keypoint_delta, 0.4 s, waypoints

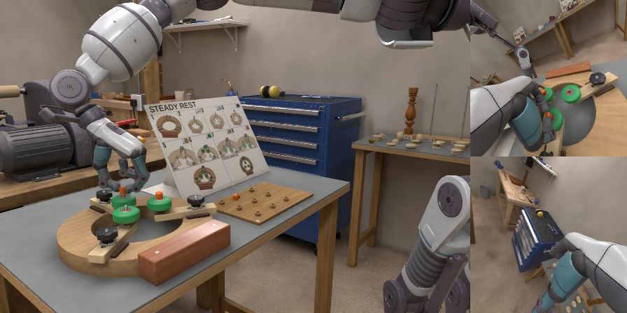R 532 -200 1515, 0 100 0, -5 0 100, 119, tips 21 -14 152, 30 130 154, 6 130 155. L -252 279 790, -1 100 1, -99 -1 11, 3, tips 24 -40 133, 27 -72 136, 9 -56 80. Base. Camera 373, 0 24 97, 100 0 0

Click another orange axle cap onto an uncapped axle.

R500500500500500500500500500t500500500m500500500 L500502500504500499496500501t501496499i500504499m500501501 B500500500
